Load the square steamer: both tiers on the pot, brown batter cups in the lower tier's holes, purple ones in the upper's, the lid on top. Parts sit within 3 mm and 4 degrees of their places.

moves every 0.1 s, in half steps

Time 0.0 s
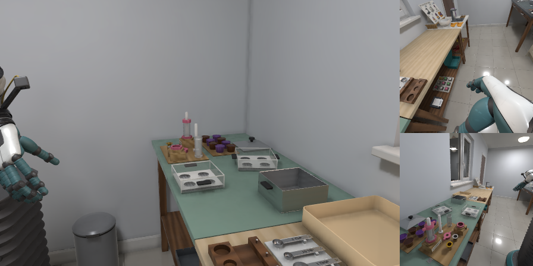C515 R415566403558576529517523404096t515488623i521606624m504606625r487607622l472604602e324489375

R499496504
Rm500498500
Ri498500500m500481499r500489501l500498501
R500498503i496500500m500456485r500458494l502476507
Ri495500500m502446462r502437467l506446496
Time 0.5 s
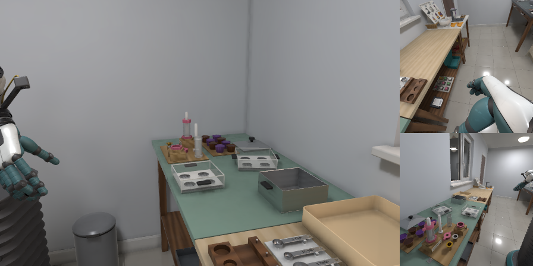C515 R415566403558576529517523404091t515488623i519605624m504582622r487588622l472597606e324489375

Rm502460457r503451448l507440468
Ri498500500m502484470l505463455
Rl501490466
Rm500499494l500500486
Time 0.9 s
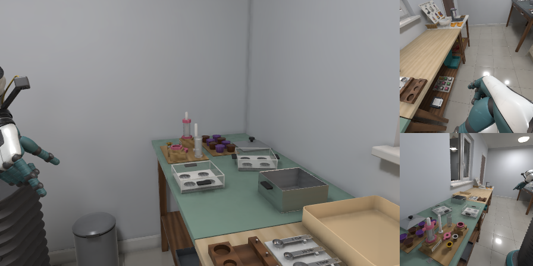C515 R415566403558576529517523404071t515488623i515605624m506544579r490540571l479538566e325489375

Rt500501500i500499500m500500496r500501495l500501494
R516498498503498497500t500512501i500489501m500500497
R544500489507494493500t500509501i500491501
R573502481512488487500t500507501i500492501r500500499
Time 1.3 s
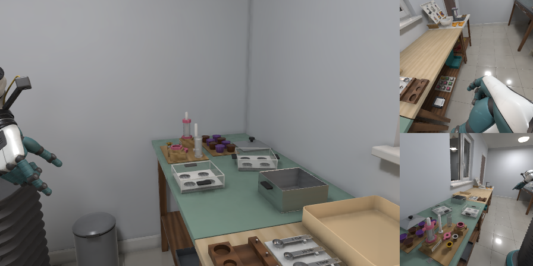C515 R419566402559574532520525405058t515497624i515596625m506544575r490541566l479539560e326491373

R594504474519482483500t500503501i500496501
R604504472522480480500t500509501i500490501m500500498r500500499l500500499
R607506469524480478500t500502500i499500500m500500499r500499500l501500500
R597504474519482480500t500510500i500490500m500500499r500500499l500500499
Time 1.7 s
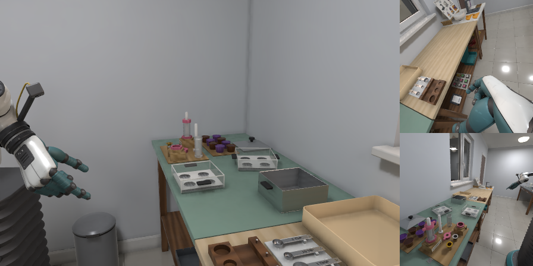C515 R439567396562561550535535413048t515503625i515589626m506544573r490540566l479539559e333504363

R586502477515486484500t500498500i500501500m500500501r500500501l500501500
R560498486510490487500t500508500i500492500m500500499r500500499l500501499
R530496495t500495499i500507499m500500501r500500501l500500501
hold
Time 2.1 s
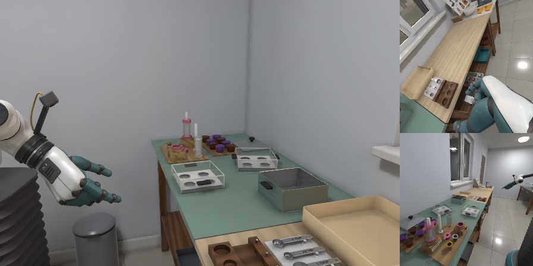C515 R452568393563551559544538419042t515507625i515585626m506544573r490540566l479539559e340507364

hold
hold
hold
hold
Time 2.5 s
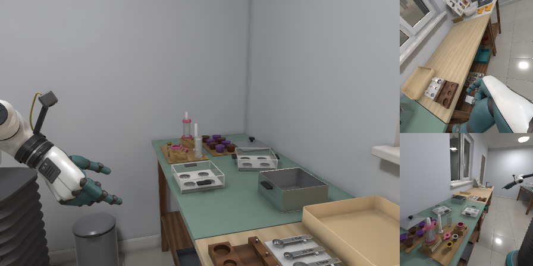C515 R452567393563551558545538419052t515501624i515592625m506544574r490540567l478539560e340506364

R497494503
R496494504
R496494504
hold
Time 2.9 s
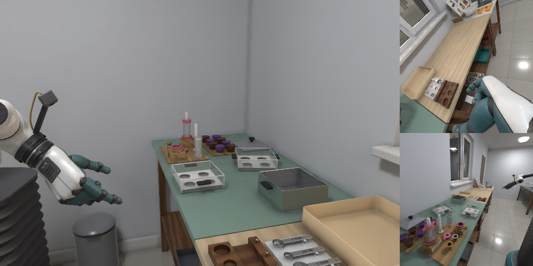C515 R452567393563551558545538419052t515501624i515592625m506544574r490540567l478539560e340506364

hold
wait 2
R497496506503502500500
R499498510508504500500
R502498513516506498500
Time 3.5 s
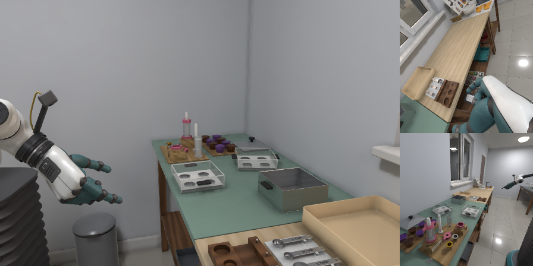C515 R452567394564549559543541420052t515501624i515592625m506544574r490540567l478539560e340506364

R503498517523508497500
R503496520531510496500
R503496523537512496500
R505496524544516495500
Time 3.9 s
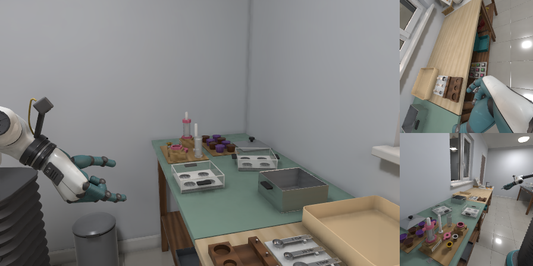C515 R454566398570534563538557427052t515501624i515592625m506544574r490540567l478539560e341507363

R506496525551518496500
R508494524558520497500
R508494521562522499500
R508494518568526498500
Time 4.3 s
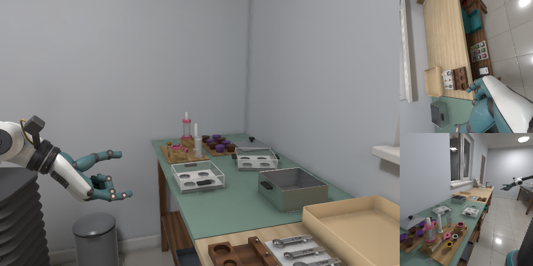C515 R456565402580506560530582451052t515501624i515592625m506544574r490540567l478539560e343510362

R506492517572528500500
R505494513576530501500
R504496507582532501500
R506498500586532502500
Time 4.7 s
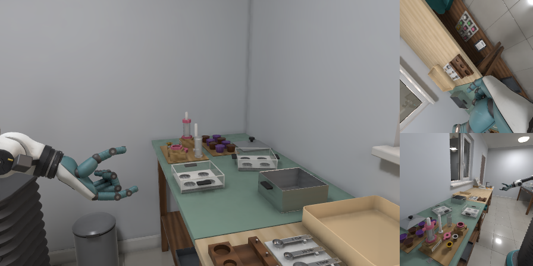C515 R459563402590480538524597496052t515501624i515592625m506544574r490540567l478539560e344513361

R504498496591534503500
R503502489592534505500
R500504483593536503500
R498508479595536502500
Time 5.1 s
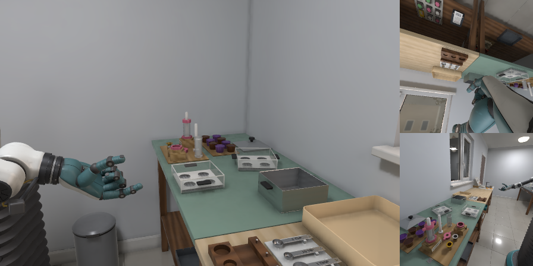C515 R460564397596471496527582550052t515501624i515592625m506544574r490540567l478539560e345519359

R496512472595536502500
R498514468595534502500
R495518465593534501500
R493520463590536498500
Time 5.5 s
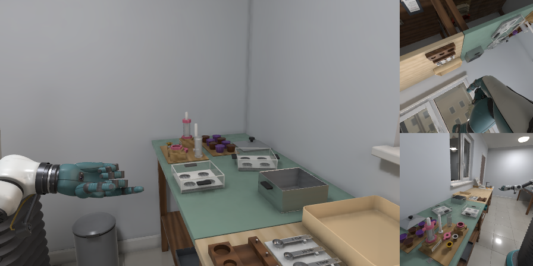C515 R460569388590488458543536582052t515501624i515592625m506544574r490540567l478539560e346524357

R491524461589536496500
R489524459586534494500
R485526458583534491500
R483526457579534490500
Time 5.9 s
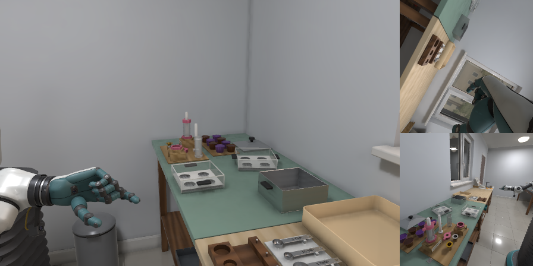C515 R458576379577516439563485576052t515501624i515592625m506544574r490540567l478539560e345529355

R482526458575534488500
R482526461569532488500
R481526462562530487500
R479524464556530485500
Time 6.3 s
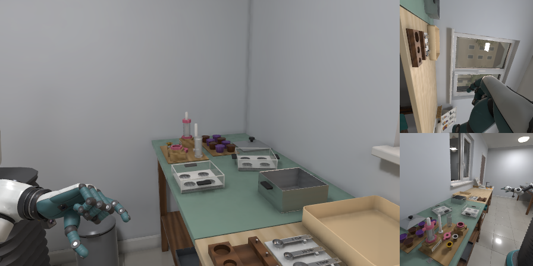C515 R454582370566540436574450545052t515501624i515592625m506544574r490540567l478539560e345533354

R479522467551528485500
R479520469544526486500
R480516472536522488500
R481514476531520488500
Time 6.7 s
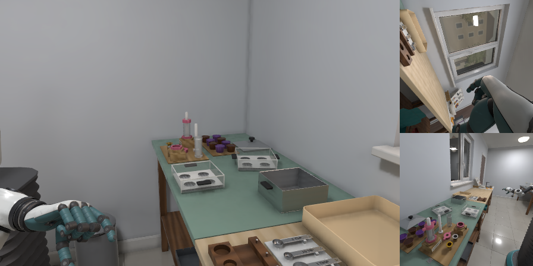C515 R450587364560552439573434515052t515501624i515592625m506544574r490540567l478539560e344536354

R484512479527518489500
R487508485521514490500
R490504490515510493500
R491502495510508496500
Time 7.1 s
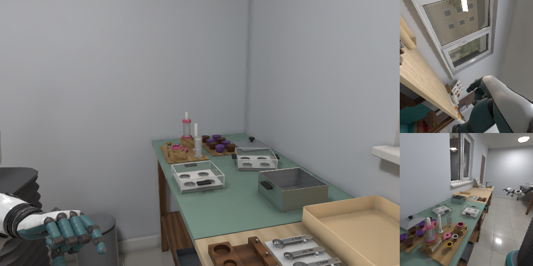C515 R448590360558557442570428499052t515501624i515592625m506544574r490540567l478539560e344537353

R494498497
hold
R499496501
hold
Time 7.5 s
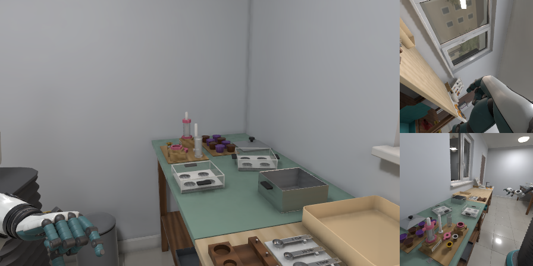C515 R447590360557558442569428497052t515501624i515592625m506544574r490540567l478539560e344537353

hold
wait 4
R496494502
hold
hold
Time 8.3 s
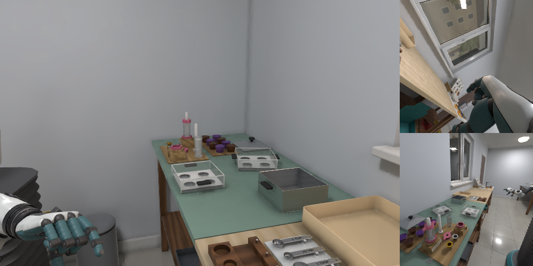C515 R447590360557558442569428497052t515501624i515592625m506544574r490540567l478539560e343538353

R500496503
hold
B501498504
B503494512
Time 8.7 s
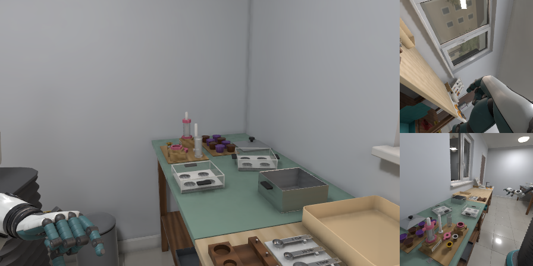C515 R448590361557558442569428497052t515501624i515592625m506544574r490540567l478539560e344537353

B505490521
B508485529
B511481538
B513478545
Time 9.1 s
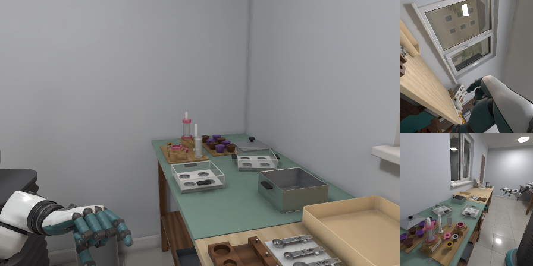C515 R461590367562558447569428503052t515501624i515592625m506544574r490540567l478539560e358538351

B515474554
B516471560
B518468566
B520466571
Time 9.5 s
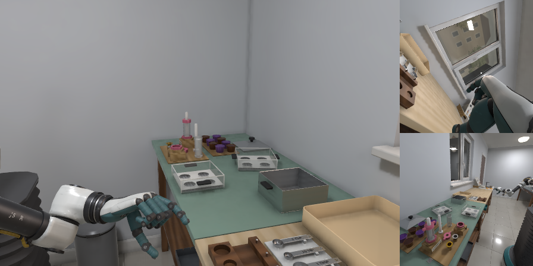C515 R486590384571558459568428516052t515501624i515592625m506544574r490540567l478539560e388537350

B522464574
B523463577
B523462580
B523462580
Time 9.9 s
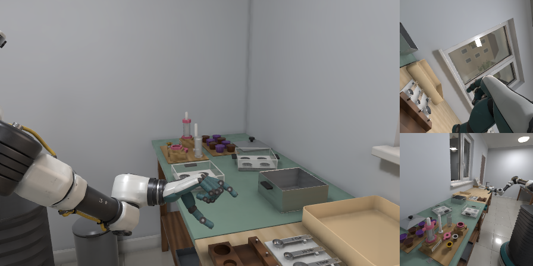C515 R514590413578558477562428531052t515501624i515592625m506544574r490540567l478539560e427537357

B523462581
B523462580
B522463577
B521465573
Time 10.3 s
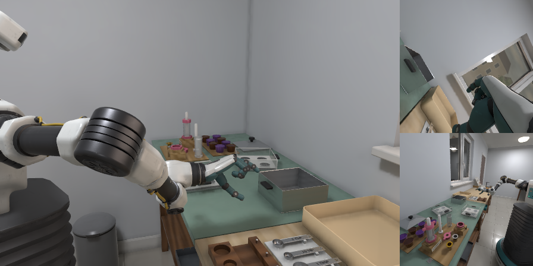C515 R535590449582558496553428545052t515501624i515592625m506544574r490540567l478539560e464537374

B520466570
B518469565
B516472559
B515474553
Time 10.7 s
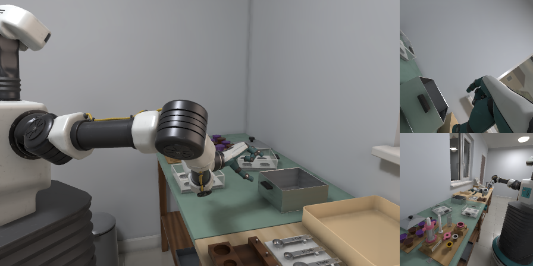C515 R545590483581558513542428555052t515501624i515592625m506544574r490540567l478539560e491537395

B512478545
B510481538
B508486529
B506490520
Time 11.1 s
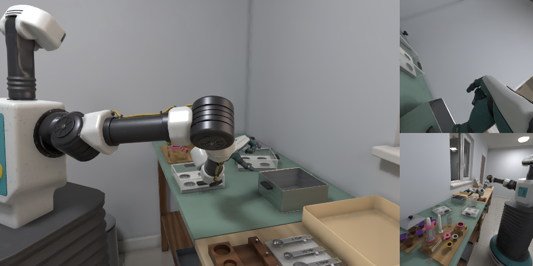C515 R548590503578558522536428560052t515501624i515592625m506544574r490540567l478539560e505537409

B503494512
hold
hold
hold
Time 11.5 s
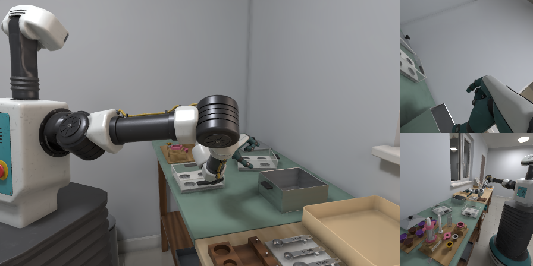C515 R548590507578558524534428560052t515501624i515592625m506544574r490540567l478539560e507537411

hold
hold
hold
R497496500499500501500
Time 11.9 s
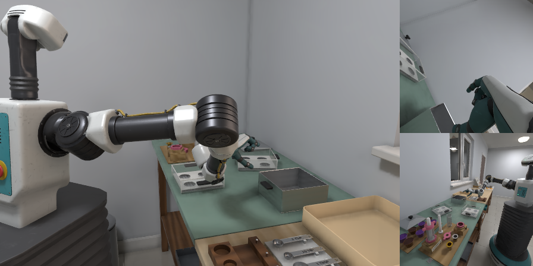C515 R548590507578558524534428561052t515501624i515592625m506544574r490540567l478539560e507537411

R497498503496500507500
R497500509495500514500
R498502514492500520500
R495504517491498524500
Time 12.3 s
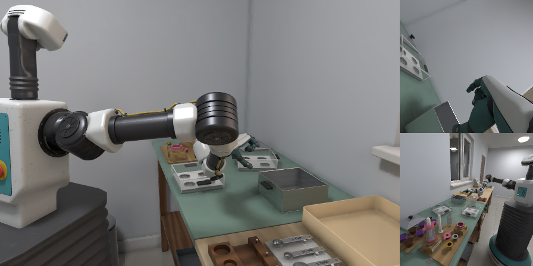C515 R548591508573565522540434563052t515501624i515592625m506544574r490540567l478539560e507535412

R489504520488498530500
R482500522490496534500
R475498523490492537500
R467494526492490540500
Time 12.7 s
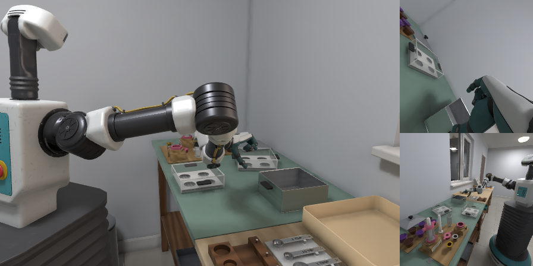C515 R545593512555581518552449569052t515501624i515592625m506544574r490540567l478539560e506530413

R460488528494488541500
R451480528498486542500
R448476528501484540500
R447470527504486537500
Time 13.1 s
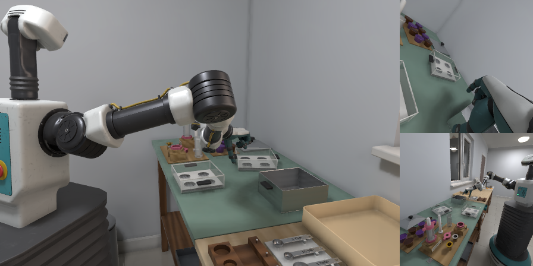C515 R535591518528594520557467575052t515501624i515592625m506544574r490540567l478539560e504523414

R450468524506486534500
R452466521508488530500
R459468517508490524500
R468472514505492518500
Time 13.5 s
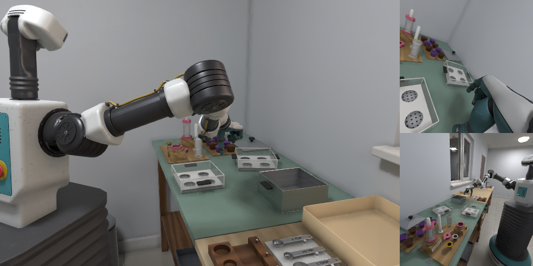C515 R525585523506596526557475579052t515501624i515592625m506544574r490540567l478539560e503518414

R478478509505494513500
R487486505
hold
R496496499500498500500
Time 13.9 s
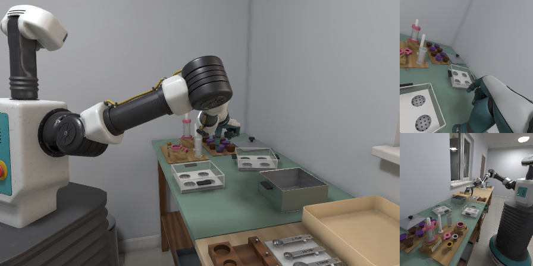C515 R523583524500596528556477580052t515501624i515592625m506544574r490540567l478539560e502517414

hold
R497496500500500500500
hold
hold
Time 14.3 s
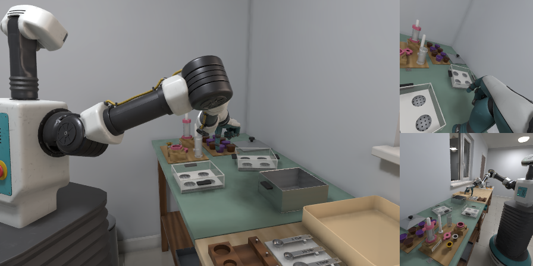C515 R522583524499596528556477580052t515501624i515592625m506544574r490540567l478539560e502517414

R499494501501500499500
R500492506503500497500
R502488510504500493500
R502484513505500491500
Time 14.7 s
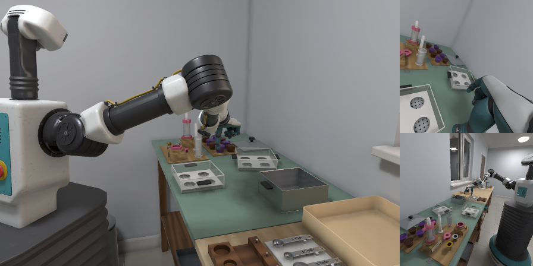C515 R523582526501596529555475580052t515501624i515592625m506544574r490540567l478539560e502516415

R500480517507500490500
R499480518508500488500
R496478521508498488500
R494480524510496487500
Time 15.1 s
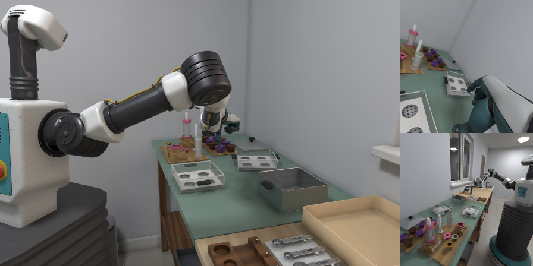C515 R524578530508594534552467578052t515501624i515592625m506544574r490540567l478539560e501514418

R489482526510494487500
R484484526510492487500
R479488525508490488500
R477492525508488488500
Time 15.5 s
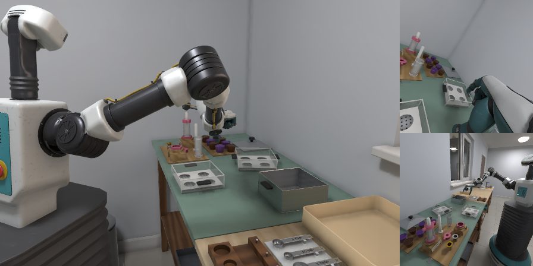C515 R522576535515590540545458579052t515501624i515592625m506544574r490540567l478539560e500511422

R474498522505486489500
R471504519504486490500
R468508516503486491500
R469512512501484493500
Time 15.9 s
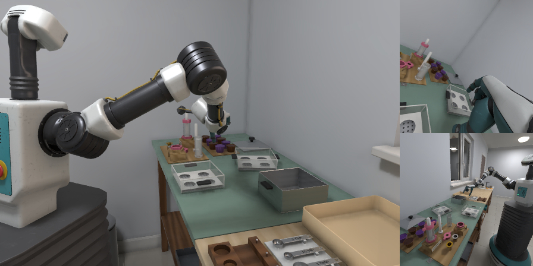C515 R517577540517588545534452581052t515501624i515592625m506544574r490540567l478539560e499509428

R470516508500484494500
R473520505497486494500
R476520502497486494500
R479520499496488496500
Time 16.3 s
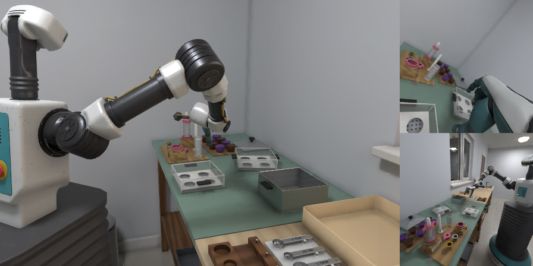C515 R512582542516588545524452585052t515501624i515592625m506544574r490540567l478539560e498507433

R483518498496490496500
R484516496496492496500
R487510496497492497500
R491506497
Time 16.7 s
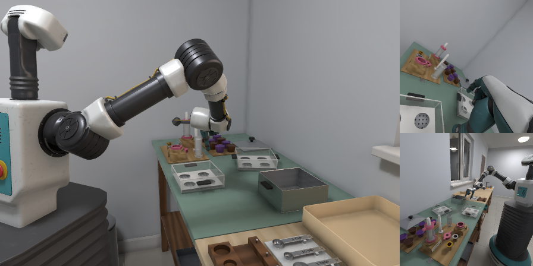C515 R509586541515589544517454587052t515501624i515592625m506544574r490540567l478539560e497507436

R494502497
hold
R494496497
hold
